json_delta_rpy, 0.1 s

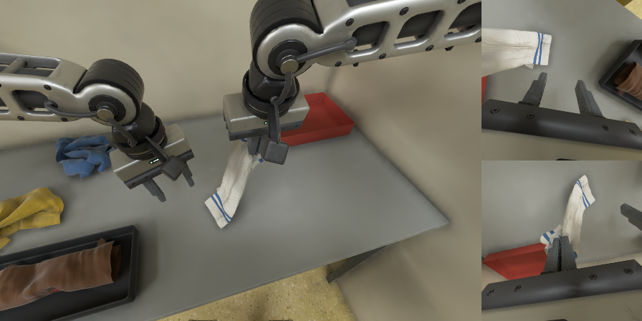R 390 -28 218, 25 6 -97, -25 97 0, 3. L 346 129 150, 3 -11 -99, -52 85 -11, 50. Base. Head 0 49. Camera 118 0 488, 66 0 -75, 0 -100 0

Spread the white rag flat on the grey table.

{"right": {"position": {"x": 3.3, "y": -0.3, "z": 9.9}, "rotation": {"roll": 0.4, "pitch": -1.4, "yaw": 0.0}, "grip": 0.03}, "left": {"position": {"x": -0.3, "y": 2.9, "z": 2.6}, "rotation": {"roll": -1.1, "pitch": 0.0, "yaw": 2.7}}}
